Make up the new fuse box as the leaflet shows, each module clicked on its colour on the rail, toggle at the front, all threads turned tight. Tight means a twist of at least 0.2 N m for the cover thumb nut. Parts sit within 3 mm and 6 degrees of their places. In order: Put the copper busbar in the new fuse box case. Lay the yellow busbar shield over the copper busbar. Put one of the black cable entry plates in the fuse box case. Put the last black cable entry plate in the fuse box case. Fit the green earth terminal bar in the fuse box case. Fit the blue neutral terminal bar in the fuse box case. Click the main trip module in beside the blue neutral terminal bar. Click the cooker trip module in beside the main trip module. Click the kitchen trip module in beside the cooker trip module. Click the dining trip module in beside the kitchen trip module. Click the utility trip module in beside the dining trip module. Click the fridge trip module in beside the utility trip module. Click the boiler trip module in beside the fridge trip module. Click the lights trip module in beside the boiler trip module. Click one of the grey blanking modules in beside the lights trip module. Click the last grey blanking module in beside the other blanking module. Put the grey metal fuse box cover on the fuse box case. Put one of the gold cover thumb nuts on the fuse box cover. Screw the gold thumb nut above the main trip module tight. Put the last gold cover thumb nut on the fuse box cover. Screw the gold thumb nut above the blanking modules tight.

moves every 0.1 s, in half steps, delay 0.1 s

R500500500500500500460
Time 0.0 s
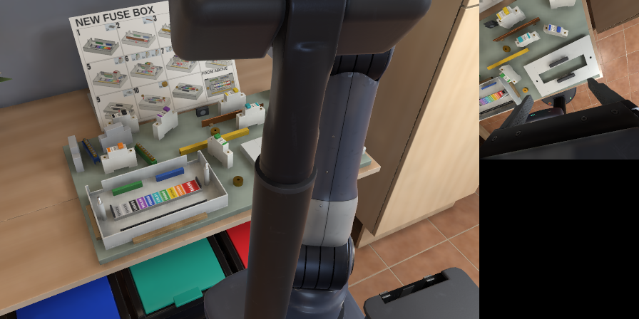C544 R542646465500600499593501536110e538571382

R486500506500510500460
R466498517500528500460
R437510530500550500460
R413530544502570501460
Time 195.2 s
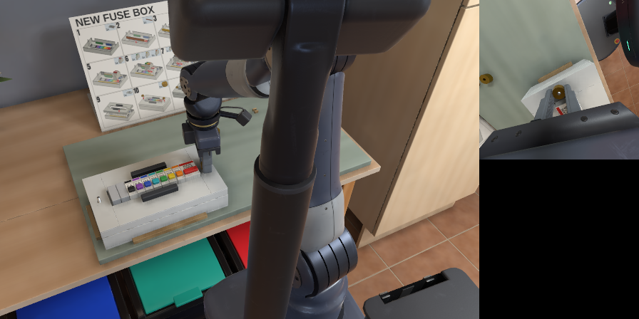C544 R486682433501600499523499403023e524571379

R502500501500530500500
hold
hold
R500500500500502500510
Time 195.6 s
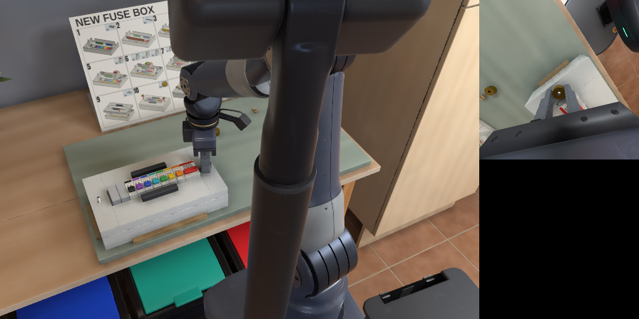C544 R486682433501600499507499400023e524571379

R500500500500502500505
hold
hold
R502496499
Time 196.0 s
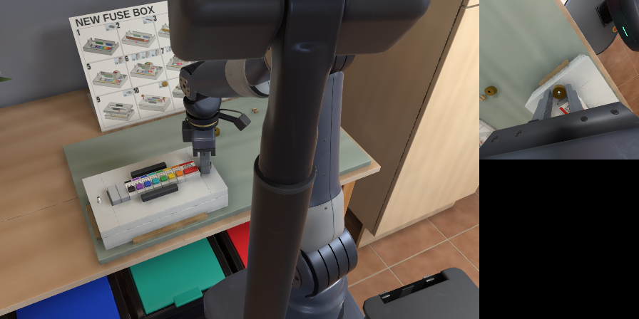C544 R486682433501600499506499400028e524571379

R502482499
R503466505499496502500
R503464532499472502500
R505474564500444500510
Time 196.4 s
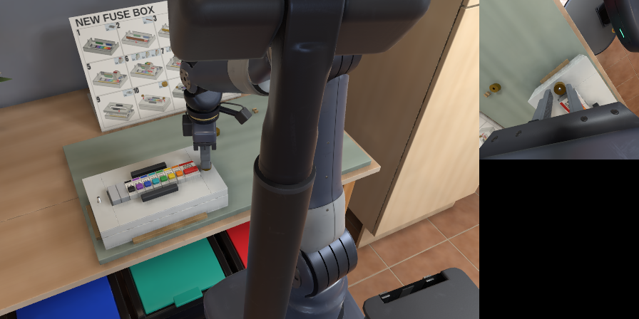C544 R486679433500600499507499400028e526571377

R507498591500420500500
R510520605500408500500
R510534611500402500500
R508538610502402501500
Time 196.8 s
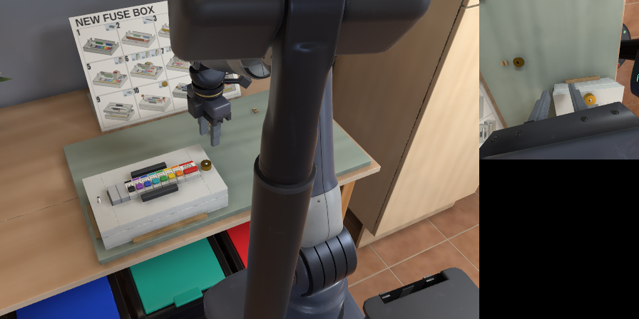C544 R487678454500600499565499424038e522574389

R509544607502404501500
R508548596502414501500
R505544570502436501500
R504534543502460501500
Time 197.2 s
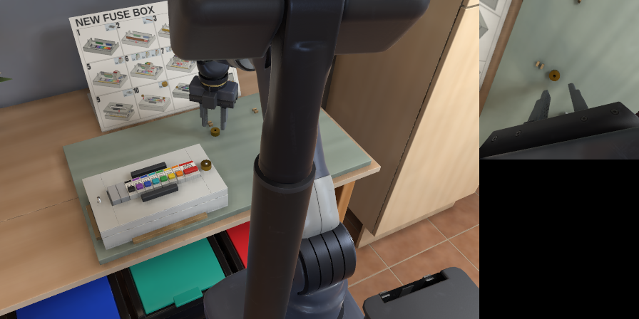C544 R489688476500600499598500481038e517584408

R503518518502482499500
R501506504
R501500498500498500500
hold
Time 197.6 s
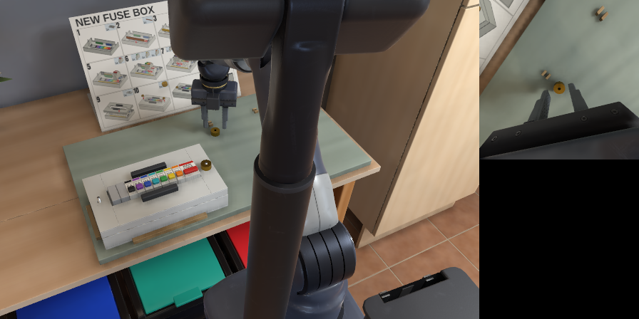C544 R489692480500600500600500494038e516588414

hold
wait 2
R501496498
hold
hold
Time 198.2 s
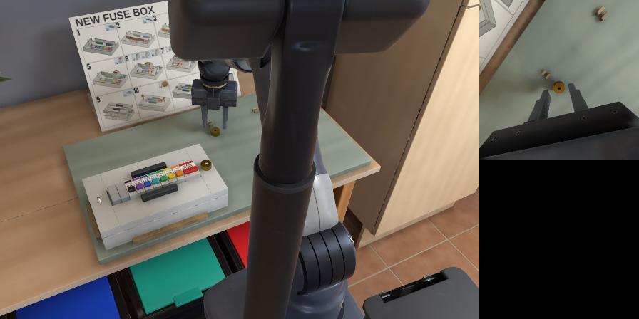C544 R489692480500600499600500494038e516588414

hold
R502514499
R502528499
R500528500
R500520500
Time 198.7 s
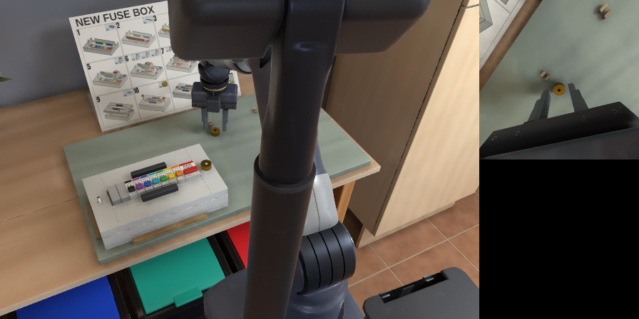C544 R489695480500600499600500494038e515589415

hold
hold
R502498499502502501461
hold
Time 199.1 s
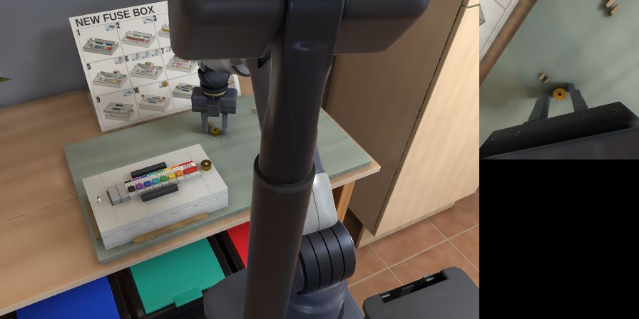C544 R489698480500600499600500494038e515590416

R501498498500500500500
hold
hold
R502500499
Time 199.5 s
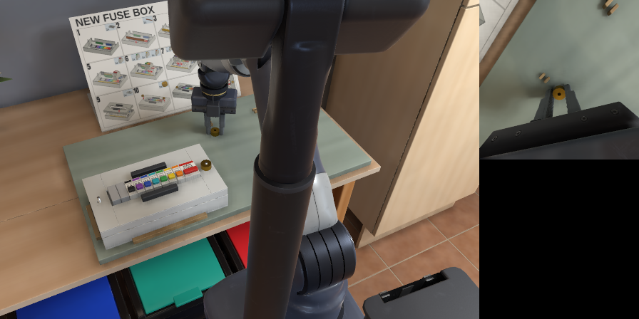C544 R489698480500600500600500494023e515590416

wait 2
R498476493500494500500
R489452480500482500500
R468436453500458500500
R448434429500432500500
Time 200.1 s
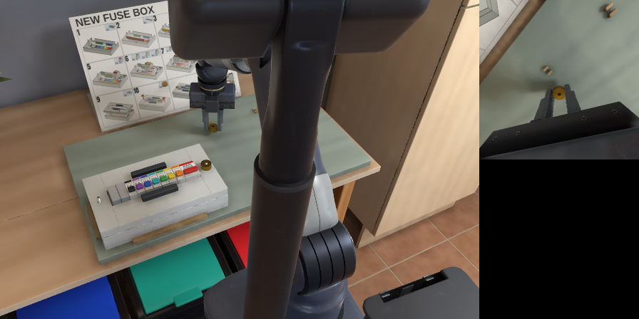C544 R487691477500600500600500504023e515588413

R436440413500416500500
R431446407498408499500
R429454405498408499500
R428458402498404499500
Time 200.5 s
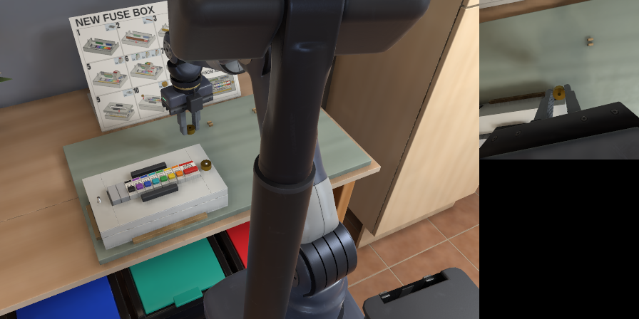C544 R474680461500600500583500556023e514580398

R427464400498402499500
R428468402498404501500
R426472402498402501500
R425478399498400499500
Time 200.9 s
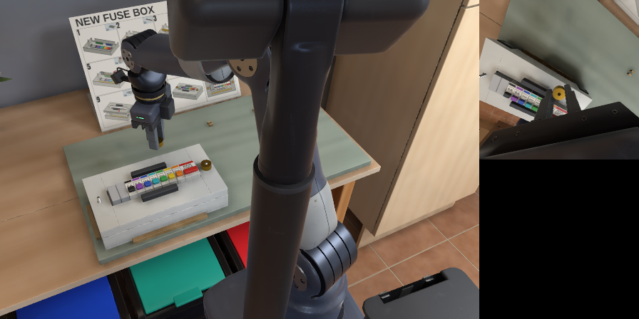C544 R456671437500600500516500599023e512576386

R425484399498400499500
R425492399498400501500
R428506402498404501500
R435520415498416501500
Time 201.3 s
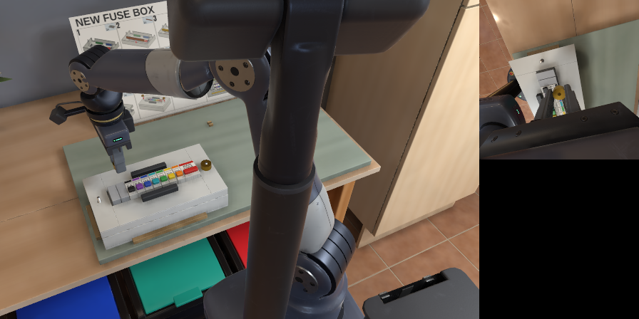C544 R442669418501600499451501587023e508575379

R460532445499446502500
R482540476499476502500
R497526495
R502508501
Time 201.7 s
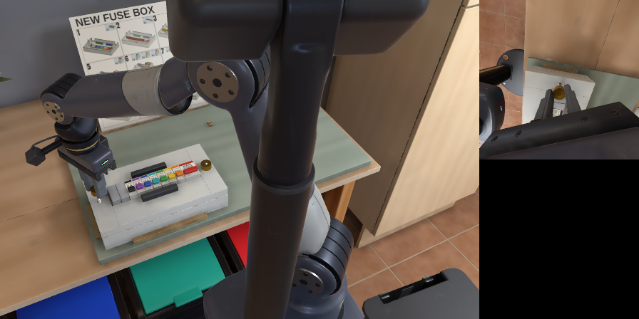C544 R432675405501600499419501559023e501577376

R502500501500500500500
hold
hold
R504504501
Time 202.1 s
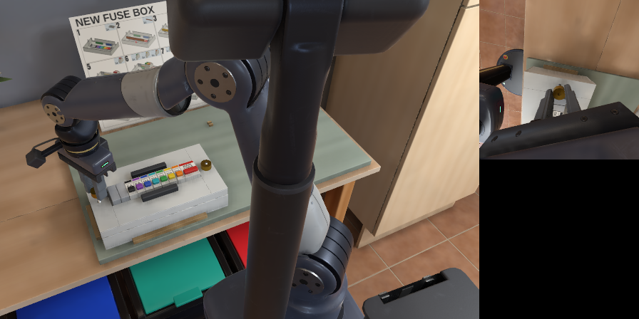C544 R432676405501600499419501558023e500578377

R504508501
R500508500
R501506498
hold
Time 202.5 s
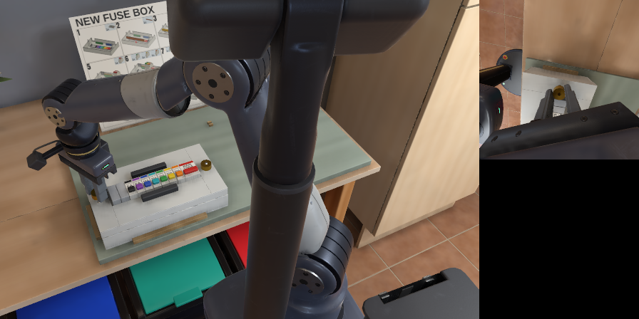C544 R432678405501600499419501558023e500578377

R506502500
R506500502
R503500503
R501500502
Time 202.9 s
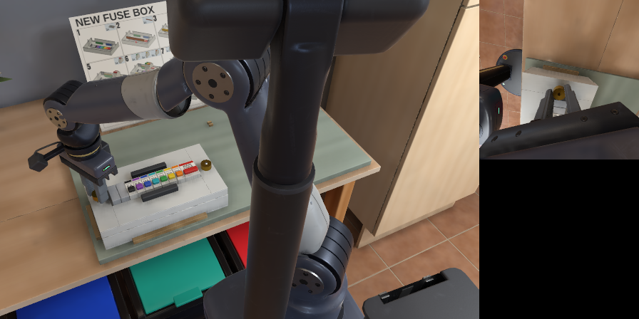C544 R432679405501600499419501558023e500578377

R499502502
R500506500
R502510499
hold
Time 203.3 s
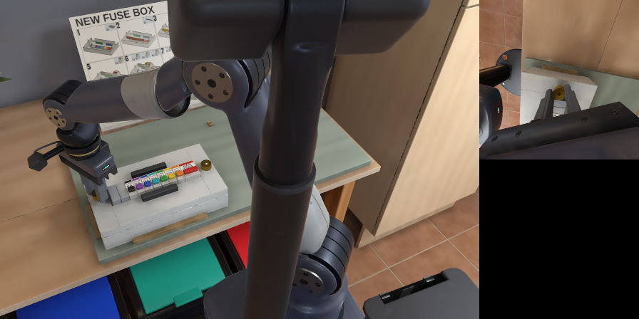C544 R432679406501600499419501558023e499578377

hold
R502506499
R503502497
R505502497
R505502495
R507502498
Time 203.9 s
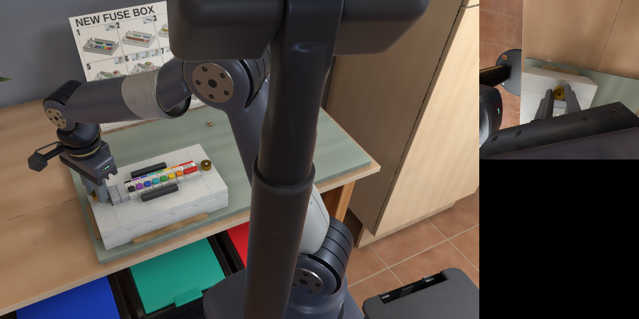C544 R432679405501600499419501558023e500578377

R506500502
R505500504
R503500505
R501500504
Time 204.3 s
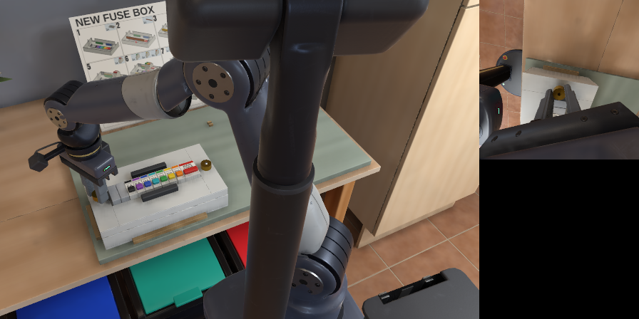C544 R432679405500600499419501558023e500578377

R499500502
hold
R499502498
R501500496
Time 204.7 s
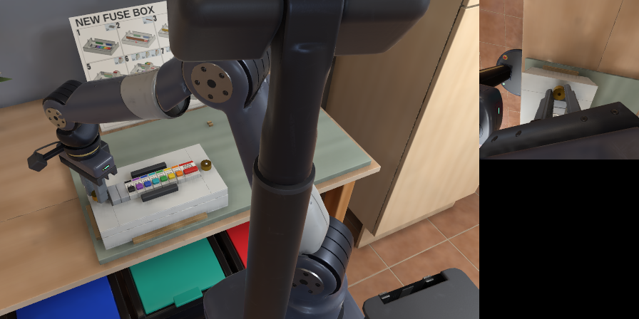C544 R432679405501600499419502558023e499578377

R502500499
R504502501
R503506503
R503504503
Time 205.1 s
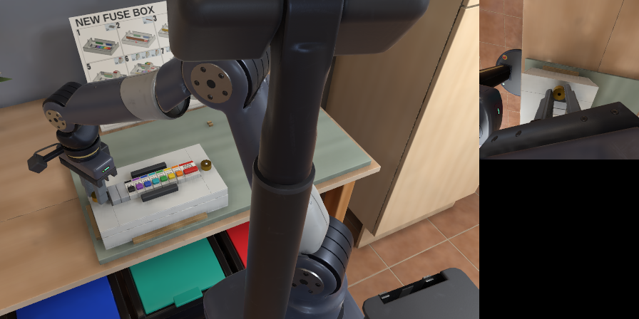C544 R432680405501600499419501558023e499578377

hold
hold
R502506501
R500512500500506500500
R500510500500536500500
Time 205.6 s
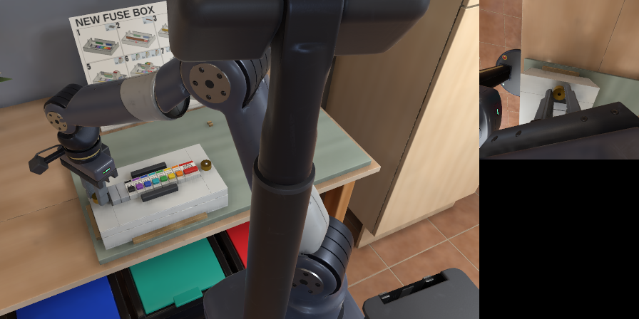C544 R432681405501600499419502559023e499579377

R500502500502568501500
R500502500500584500500
R502502501500586500500
R502502501500588500500
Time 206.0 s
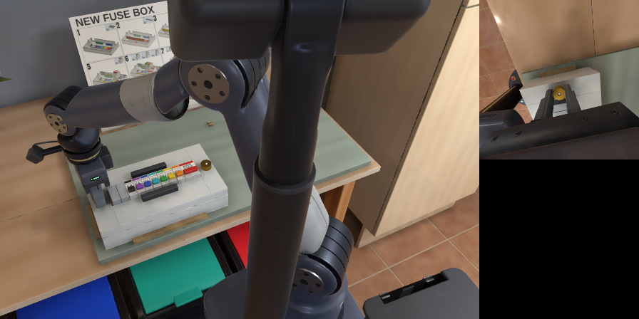C544 R432681405501600499457501590023e498579378

R502502501500580500500
R502502501500550500500
R502502499500520500500
hold
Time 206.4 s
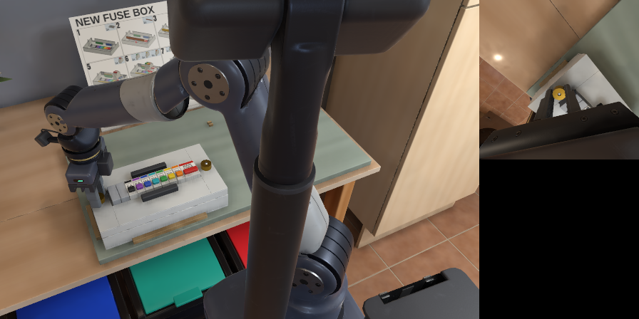C544 R432681405501600499500501600023e498579378

hold
hold
R502502501500500500510
R502502501500500500506
hold
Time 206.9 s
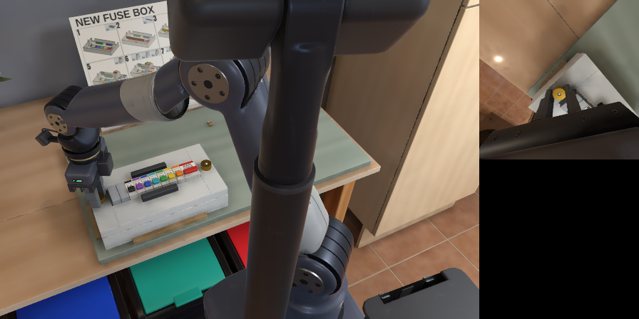C544 R432682405501600499503501600028e498579378

hold
R502496499
R502484499
R502472501
R504478501
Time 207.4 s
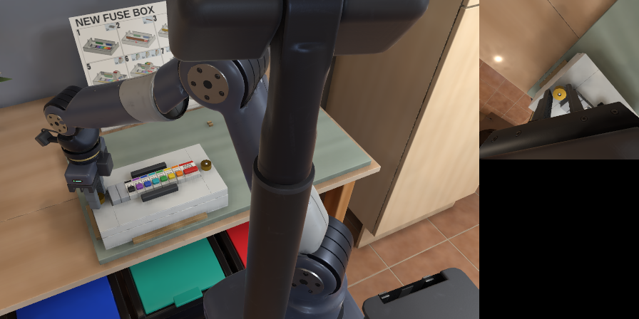C544 R431681405501600499503501600029e498579377

R502492501500500500482
hold
hold
hold
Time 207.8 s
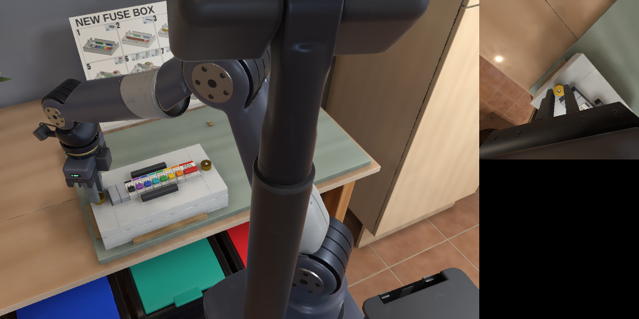C544 R431678405501600499503501600016e499578377

hold
R504506499
R504512499500506500500
R502510501500544500500
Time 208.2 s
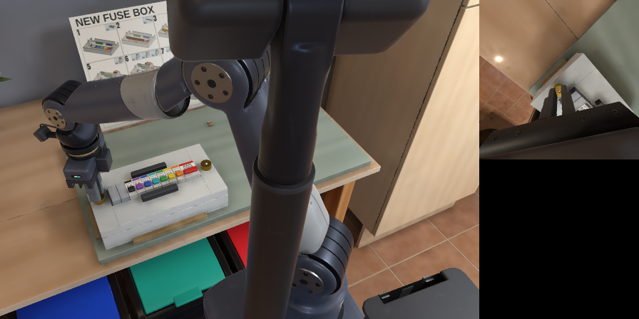C544 R432679405501600499503501600011e499578377

R502508501500584500500
R502508501500604500500
R504508499500608500500
R502508499498610499500
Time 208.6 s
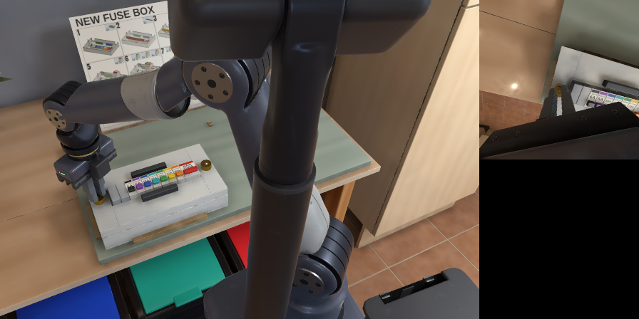C544 R431679406500600499552500586011e499578377

R502508499498608499500
R502508499500608500500
R505508497500608500500
R503508497498610499500
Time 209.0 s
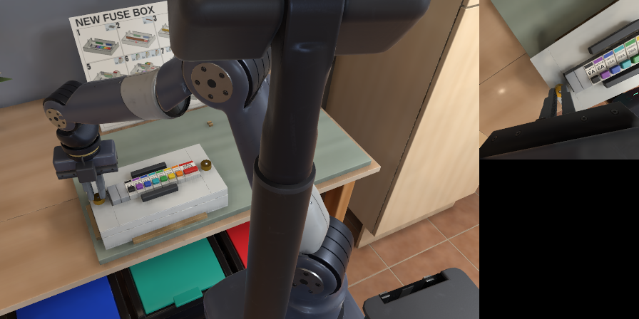C544 R431679406500600500599500512011e499578377

R503508497498608499500
R503508497500608500500
R503508497500608500500
R503508497498608499500
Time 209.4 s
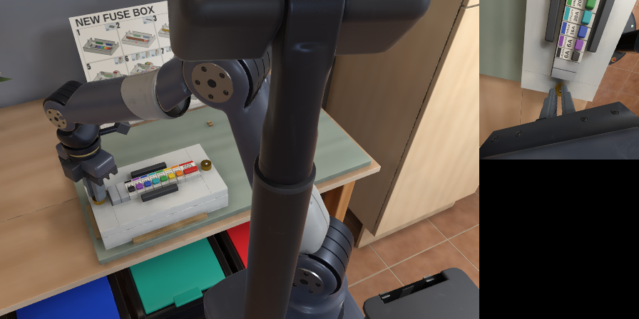C544 R432679406500600500577499436011e499578377

R501508498498608499500
R502508499500608500500
R502508499500600500500
R505508497498564499500
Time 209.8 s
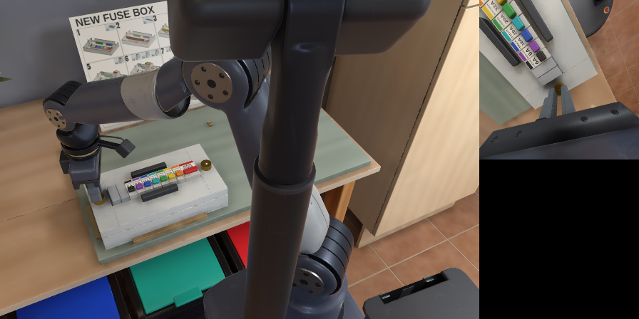C544 R431679406500600499509499400011e499578377

R503508497498524499500
hold
hold
R503500497
R502494499500492500500
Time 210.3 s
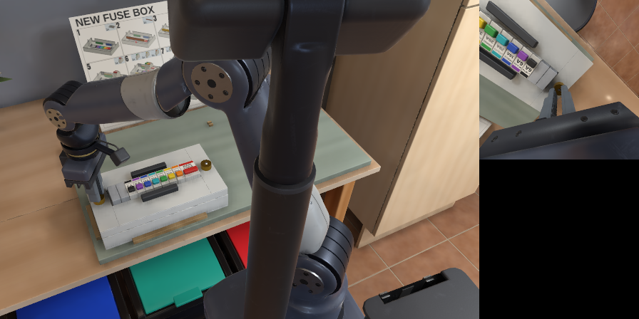C544 R431679406500600499490499401011e499578377

R502494499500452500500
R504496499500408500500
R502498501498388499500
R502498501498386499500
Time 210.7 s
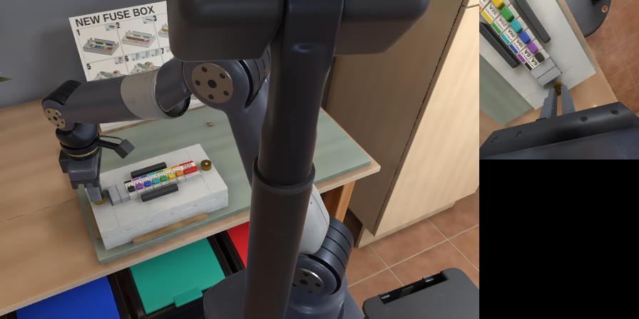C544 R432678405501600499525499403011e499578377

R502498501499384502500
R502498501499382502500
R504498501500384500500
R502500501500386500500
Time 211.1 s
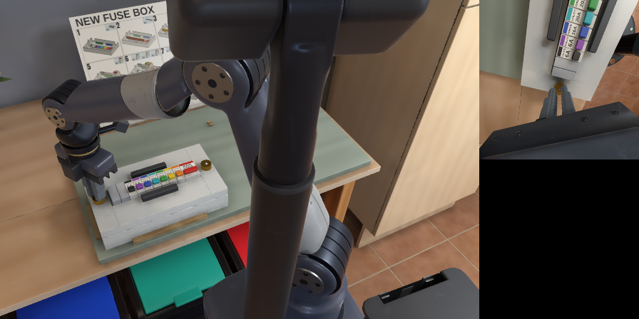C544 R431678405501600499590499457011e499578377

R502500499499384502500
R502498499499384502500
R504498501500386500500
R502500501500386500500
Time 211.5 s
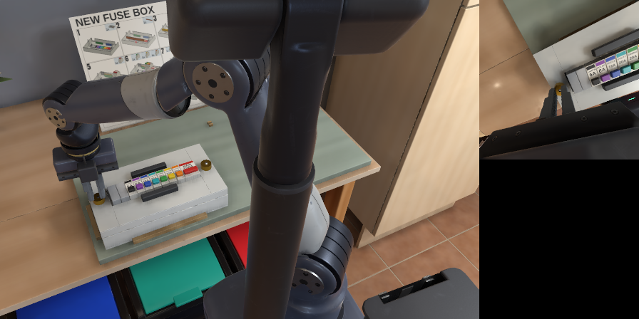C544 R431678405500600499591500542011e500578377

R502500501500382500500
R502498499500382500500
R504498499500384500500
R504498501500386500500
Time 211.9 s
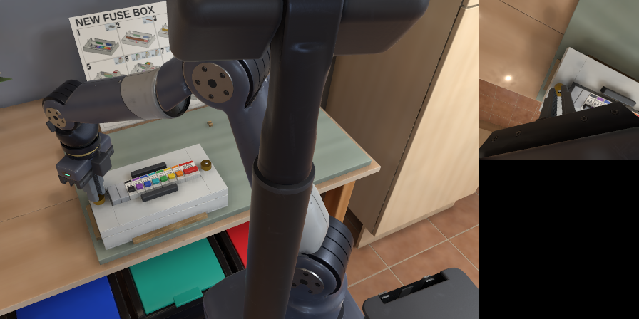C544 R431678405501600499526501597011e499578377

R502498501500384500500
R502500501500384500500
R502500501500386500500
R502498501500384500500
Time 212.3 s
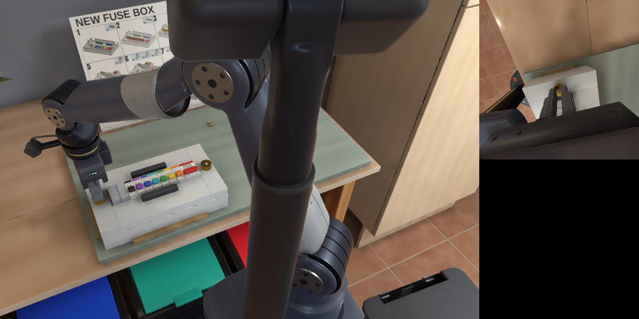C544 R431678405501600499452501588011e499578377

R502498499499384502500
R502498499498384501500
R504498501500382500500
R502500501500384500500
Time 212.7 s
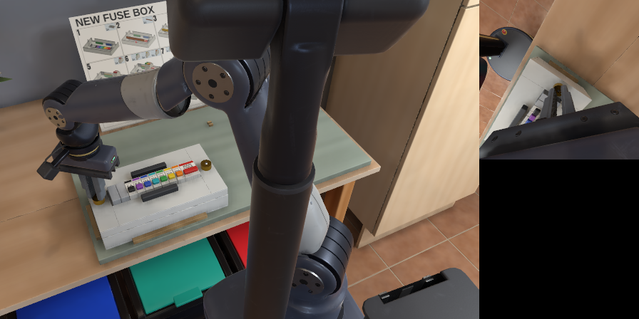C544 R431678405501600499400501508011e499578377

R502500499500384500500
R502500501499392502500
R502506501499434502500
R504512501500484500500
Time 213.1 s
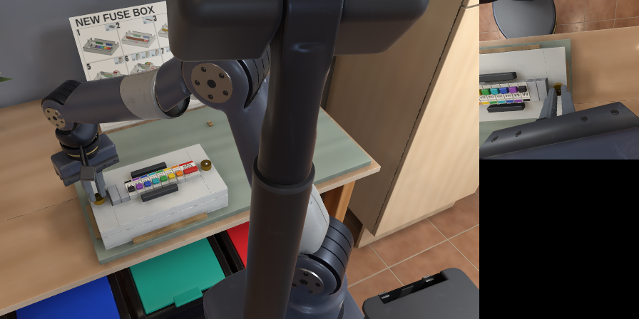C544 R431679405501600499428500431011e499578377

R502510499500544500500
R502508499500592500500
R502508499500614500500
R502508499500620500500
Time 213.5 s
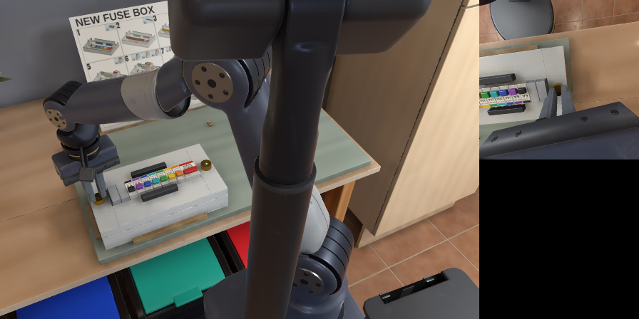C544 R431679406500600499414500449011e499578377

R502508499498618499500
R502508499498618499500
R502508499500618500500
R503508497500618500500
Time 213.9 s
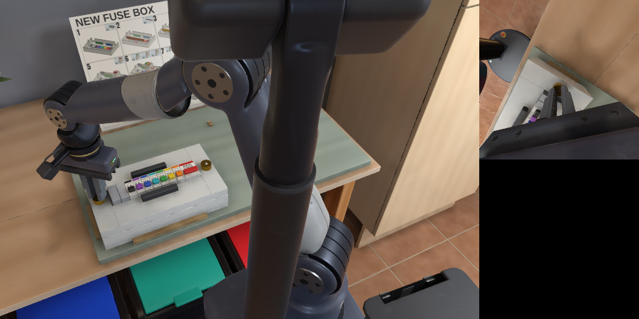C544 R432679406500600499403501524011e499578377

R501508496498618499500
R501508496498620499500
R501508498500620500500
R502508499500618500500
